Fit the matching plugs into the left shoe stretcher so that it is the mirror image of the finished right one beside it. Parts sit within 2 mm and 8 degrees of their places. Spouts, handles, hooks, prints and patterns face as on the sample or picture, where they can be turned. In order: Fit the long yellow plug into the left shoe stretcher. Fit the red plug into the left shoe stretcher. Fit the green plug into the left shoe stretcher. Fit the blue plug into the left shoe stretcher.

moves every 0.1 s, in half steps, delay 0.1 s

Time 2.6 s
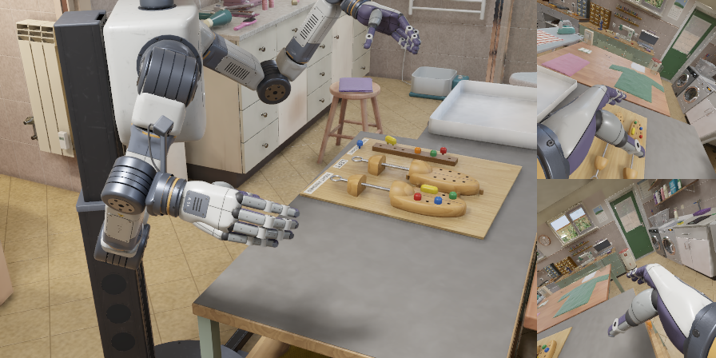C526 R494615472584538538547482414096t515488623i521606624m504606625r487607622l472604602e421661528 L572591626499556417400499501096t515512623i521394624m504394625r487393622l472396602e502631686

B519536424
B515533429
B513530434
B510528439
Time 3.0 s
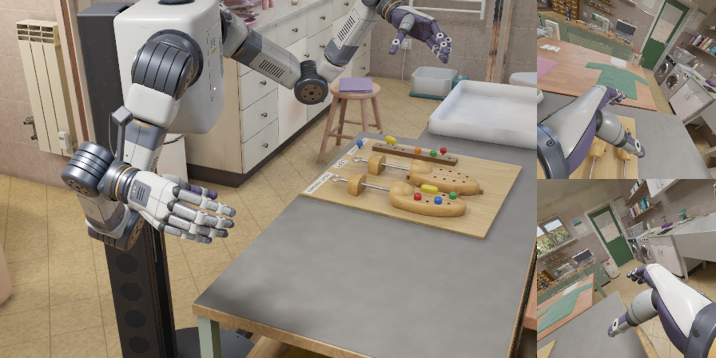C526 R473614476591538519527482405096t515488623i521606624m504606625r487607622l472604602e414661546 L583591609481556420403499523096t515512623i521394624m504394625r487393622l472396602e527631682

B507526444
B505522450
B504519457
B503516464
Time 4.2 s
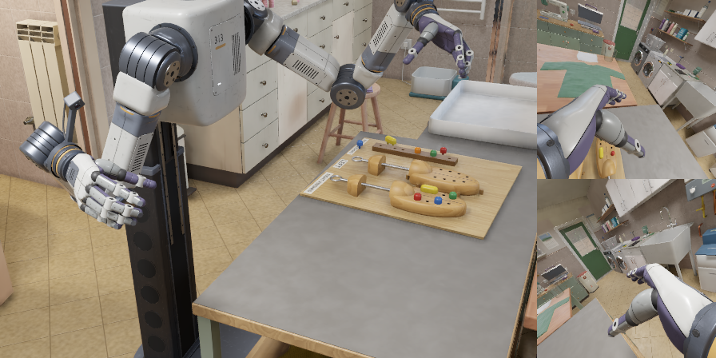C526 R444615486592538494501482402096t515488623i521606624m504606625r487607622l472604602e406661570 L585591585460556427412499548096t515512623i521394624m504394625r487393622l472396602e551631671

hold
hold
Li499500500m500510500r500504501
Li497500500m500534493r500524499l501512505
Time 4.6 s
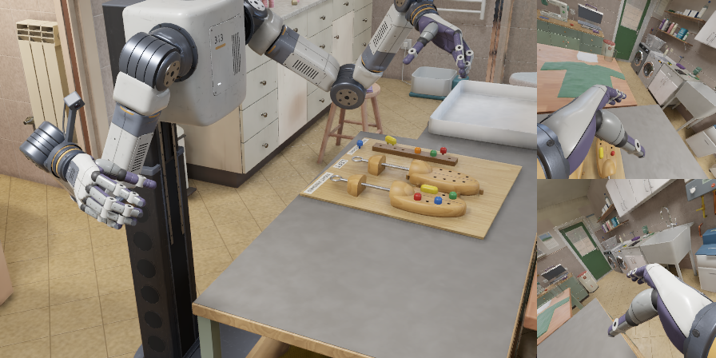C526 R444615486592538494501482402096t515488623i521606624m504606625r487607622l472604602e406661570 L585591585460556427412500548096t515512623i521394624m504394625r487393622l472396602e551631671

Li495500500m501554471r501557481l504543504
Li495500500m502547457r502558455l507562480
Lm501524463r503535451l505547456
Lr501510470l502519458
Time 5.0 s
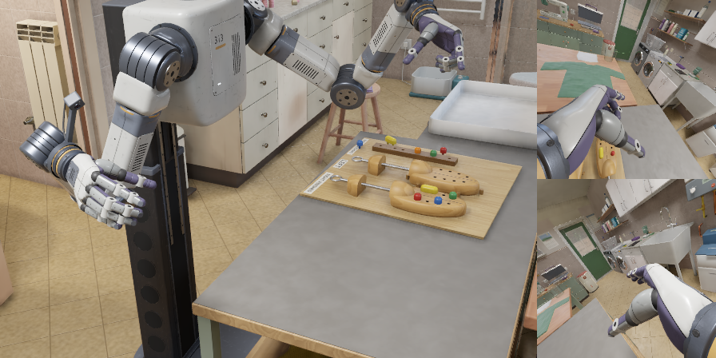C526 R444615486592538494501482402096t515488623i521606624m504606625r487607622l472604602e406661570 L585591585460556427412499548073t515512623i516395624m505453589r489457589l478454594e551631671

Lm501502493r501501491l500501480
Lm501501495r500500495l501499493
Lr500499495l501499496
Lm500500498
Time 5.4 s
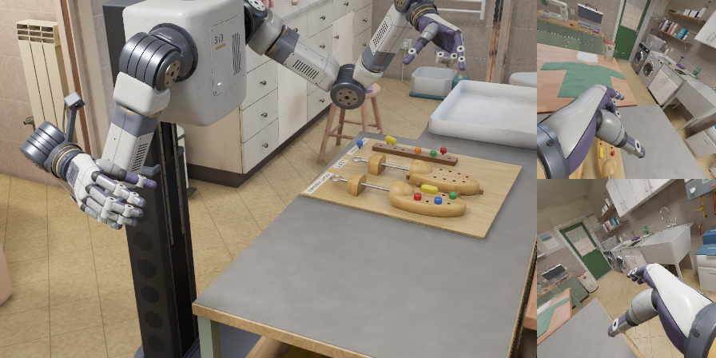C526 R444615486592538494501482402096t515488623i521606624m504606625r487607622l472604602e406661570 L585591585460556427412499548072t515512623i515395624m506457575r490460569l479461561e551631671

Ll500500499
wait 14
L501508518503498499500t500494502i500512502
L503516538t500488502i500517502
L505528567505496498500t500489501i500515501
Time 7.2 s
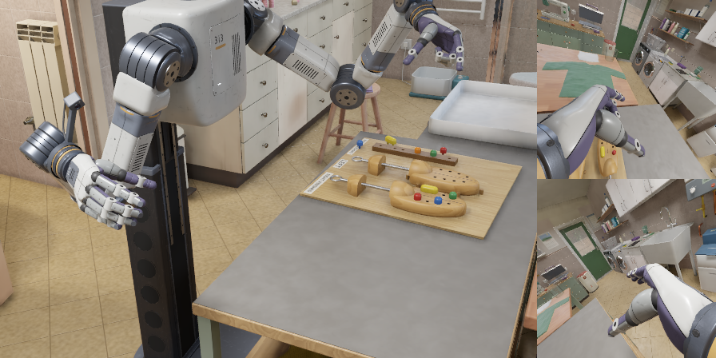C526 R444615486592538494501482402096t515488623i521606624m504606625r487607622l472604602e406661570 L585592587461557428412499547065t515509624i515402625m506457574r490460566l479461560e551631672

L505538587510494496500t500489500i500511500
L507544598510494496500t500491500i500511500
L508544601510494496500t500490500i500511500
L507546603510494496500t500490500i500511500
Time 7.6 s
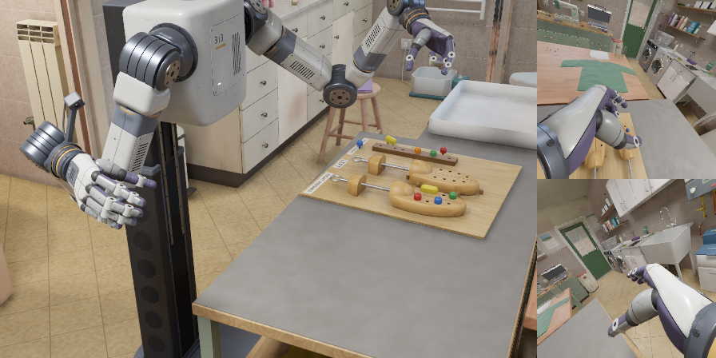C526 R444615486592538494501482402096t515488623i521606624m504606625r487607622l472604602e406661570 L587600605466562430410499543041t515494625i515419626m506457574r490460566l479461560e547635685

L507544603513494495500t500491500i500511500
L506546604512494496500t500492500i500506500e454512569
L508546605512494496500t500491500i500504500
L507546603510494496500
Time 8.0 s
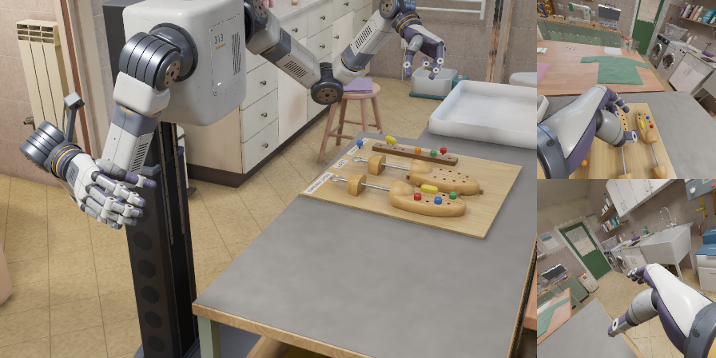C526 R444615486592538494501482402096t515488623i521606624m504606625r487607622l472604602e406661570 L589610627471569433408499539025t515483625i515430626m506457574r490460566l479461560e538638702

L508544601511494494500t500493499i501510498m500500499r500500499l500500499
L507546603513494495500i500501500m500499500r500499500l501500500
L507546603512494496500r500500501
L508546601510494496500r500500501l500500501e450508537
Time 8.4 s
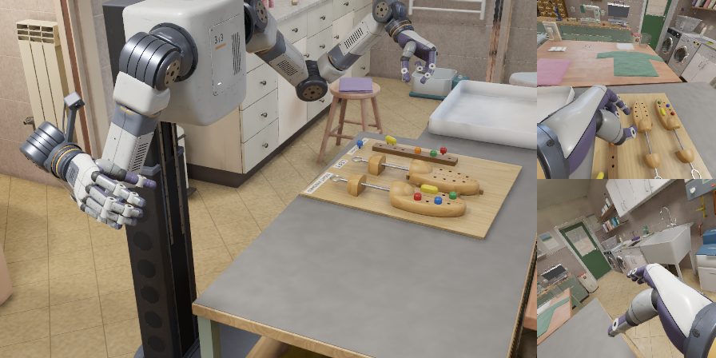C526 R444615486592538494501482402096t515488623i521606624m504606625r487607622l472604602e406661570 L591619648477575438406499534015t515475624i516435625m506456574r490460566l479461559e526639714

L508546601510492496500e451508529
L506542594510494496500e457506525
L505536582510494498500
L504530562508496497500
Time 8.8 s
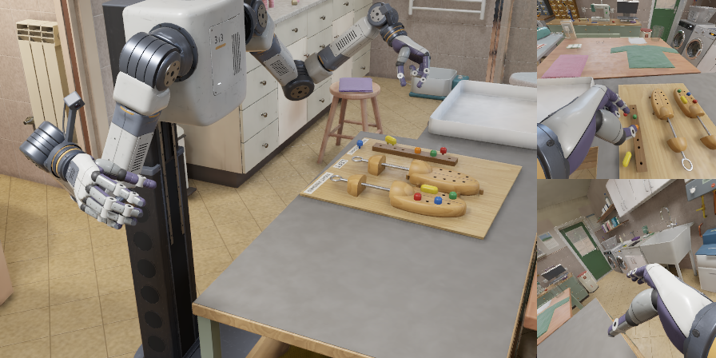C526 R444615486592538494501482402096t515488623i521606624m504606625r487607622l472604602e406661570 L592628669482580442405500530016t515475624i515432626m506456574r490460567l479461560e516641721

L504520543507498499500
L503512525
L501506513503498499500
hold
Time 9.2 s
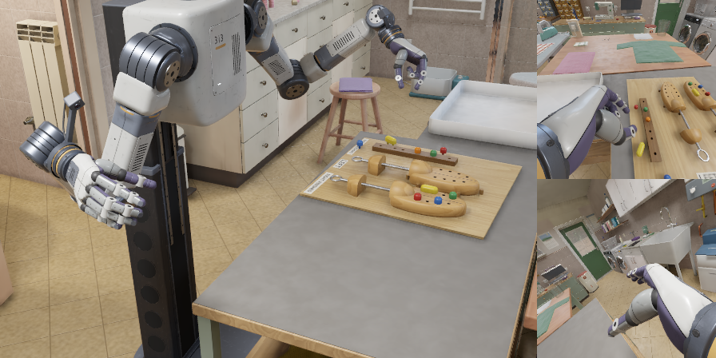C526 R444615486592538494501482402096t515488623i521606624m504606625r487607622l472604602e406661570 L593632677483582445404500529016t515475624i515432626m506456574r490460567l479461560e512641724

L500500500500500500500
hold
hold
hold
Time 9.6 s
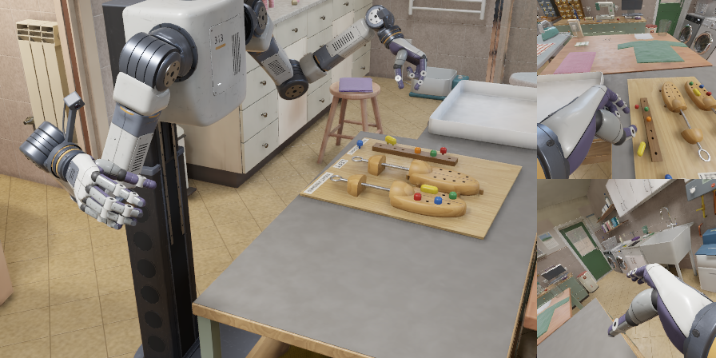C526 R444615486592538494501482402096t515488623i521606624m504606625r487607622l472604602e406661570 L593632677484582445404500528016t515475624i515432626m506456574r490460567l479461560e512641724

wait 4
L496506500502494501500
L492514499504488500500
L484522498508480501500
L480528496510472502500
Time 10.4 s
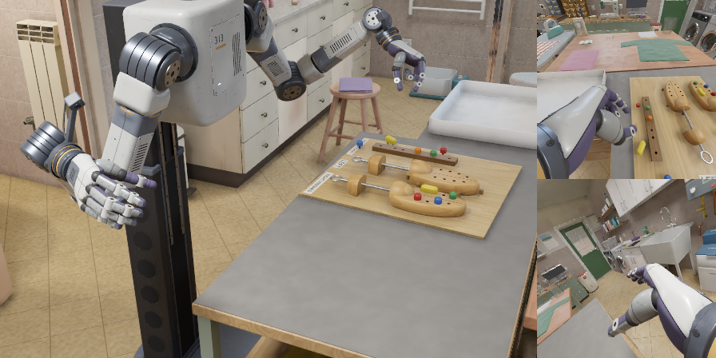C526 R444615486592538494501482402096t515488623i521606624m504606625r487607622l472604602e406661570 L592634677487583446403499523016t515475624i515432626m506456574r490460567l479461560e510642724

L476534496511468500500
L474536496513466501500
L474536496513466501500
L474536494513466501500
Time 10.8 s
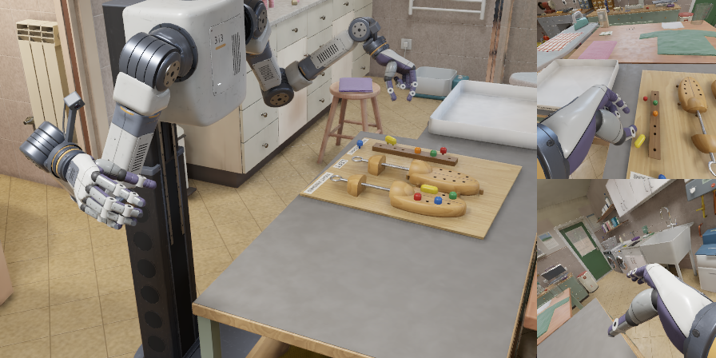C526 R444615486592538494501482402096t515488623i521606624m504606625r487607622l472604602e406661570 L588641677498587451400498499016t515475624i515432626m506456574r490460567l479461560e501646723

L476536494513466501500
L476536494512466503500
L474538494512466503500
L474538494513466501500
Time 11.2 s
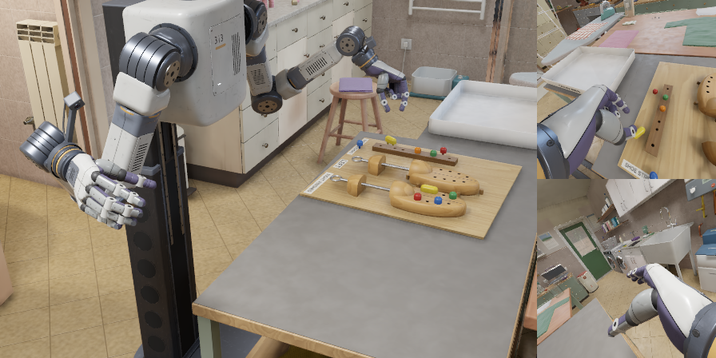C526 R444615486592538494501482402096t515488623i521606624m504606625r487607622l472604602e406661570 L583649676508591460403498475016t515475624i515432626m506456574r490460567l479461560e493651720

L478534495511468500500
L484532496508474501500
L492532494506484502500
L497530492504492502500
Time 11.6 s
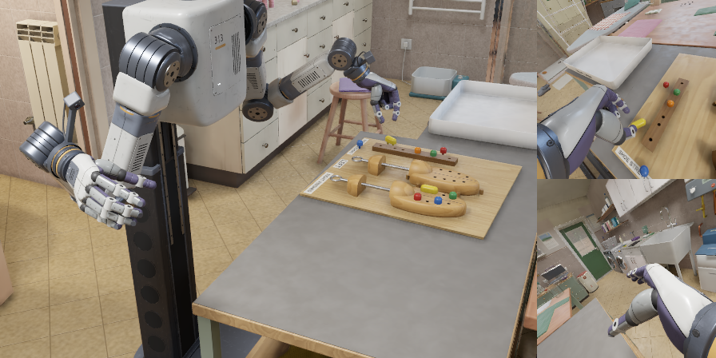C526 R444615486592538494501482402096t515488623i521606624m504606625r487607622l472604602e406661570 L579656675515594468411500455016t515475624i515432626m506456574r490460567l479461560e487655715

L500522494
L502514496
hold
L500502500
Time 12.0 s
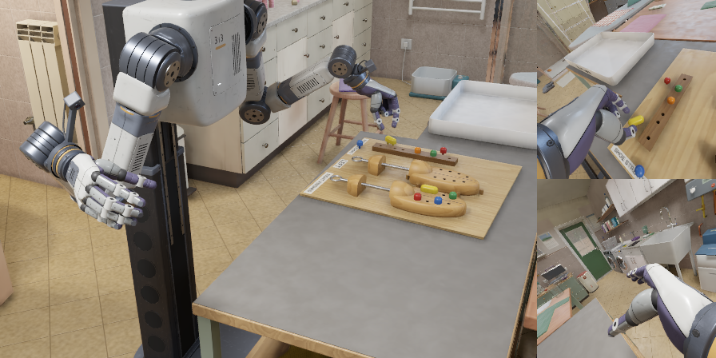C526 R444615486592538494501482402096t515488623i521606624m504606625r487607622l472604602e406661570 L579660674516594470411500454016t515475624i515432626m506456574r490460567l479461560e486656713

hold
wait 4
L507514499
L512530498500502500500
L513538495
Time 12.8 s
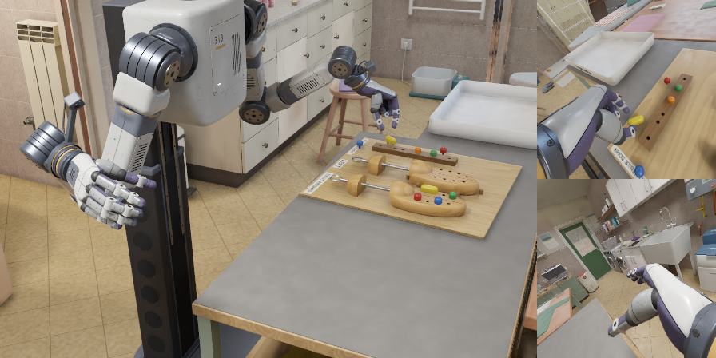C526 R444615486592538494501482402096t515488623i521606624m504606625r487607622l472604602e406661570 L580661674516594470411500454016t515475624i515432626m506456574r490460567l479461560e485656712

L509536493
L505528493
L502516496
L500506500
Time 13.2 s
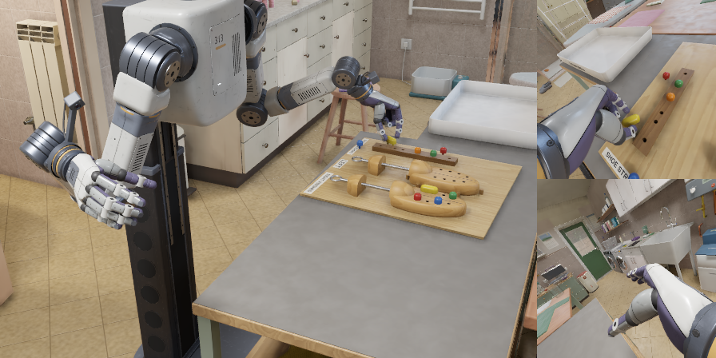C526 R444615486592538494501482402096t515488623i521606624m504606625r487607622l472604602e406661570 L582668673515594469411500454016t515475624i515432626m506456574r490460567l479461560e484657711

L500502500
hold
hold
Lt500496501i500506500
hold
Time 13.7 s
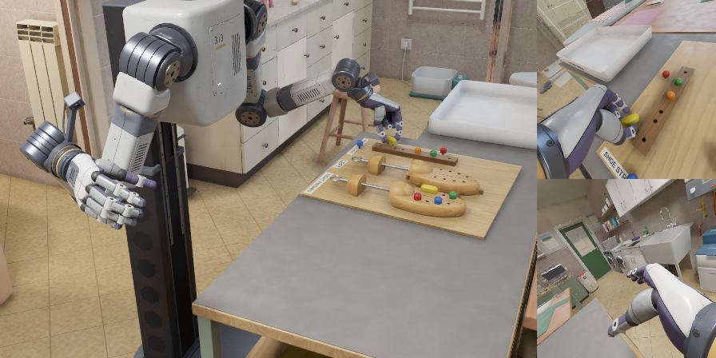C526 R444615486592538494501482402096t515488623i521606624m504606625r487607622l472604602e406661570 L582669673515594470411500454016t515475624i515432626m506456574r490460567l479461560e483657710

Lt499495500i500507499
Lt500494500i501507500
Lt500494500
Lt500498499i500502499
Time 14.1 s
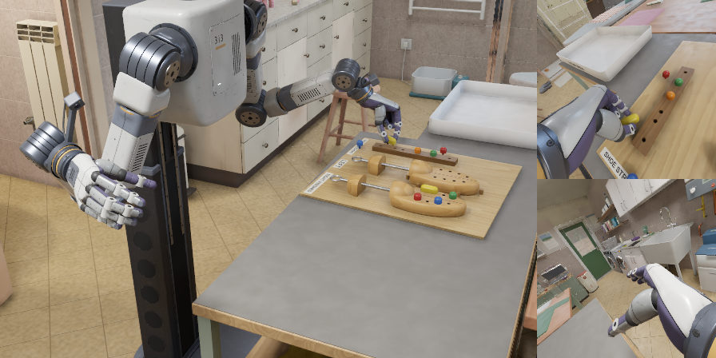C526 R444615486592538494501482402096t515488623i521606624m504606625r487607622l472604602e406661570 L582669673515594470411500454007t515470625i516440626m506456574r490460567l479461560e483657710

Lt501494498i501506497m500501499r500500498l500500499
Lt501490497i502510496m500500497r500500497l501500497
Lt501488496i502511496r500500497
Lt501488496m500500497r500500497l501499497
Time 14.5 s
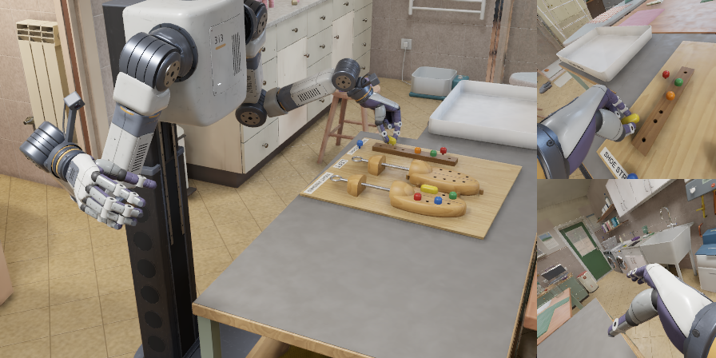C526 R444615486592538494501482402096t515488623i521606624m504606625r487607622l472604602e406661570 L582669673515594470411500454005t515469625i516441625m506456573r490460565l479461559e483657710

Lm500500497r500500497
Lm500500497r500500497l500500498
Lm500500497r500500497l500500498
L500498500
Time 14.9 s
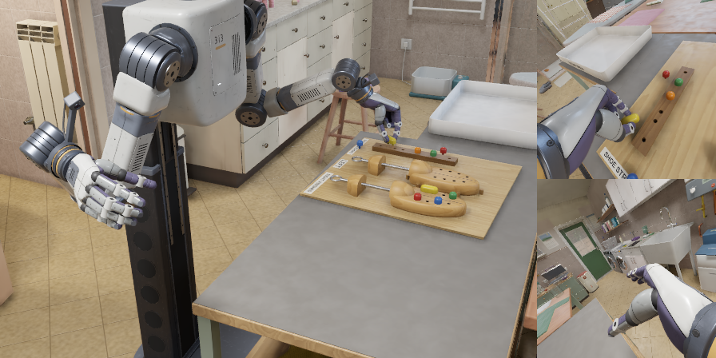C526 R444615486592538494501482402096t515488623i521606624m504606625r487607622l472604602e406661570 L582669673515594470411500454005t515468624i516441625m506456569r490460561l479460555e483657710

L500482500m500500497r500499497l500499498
L500462494
L506448474500494500500m500500497l500499498
L513446449500488500500m500500497r500499498l500499498
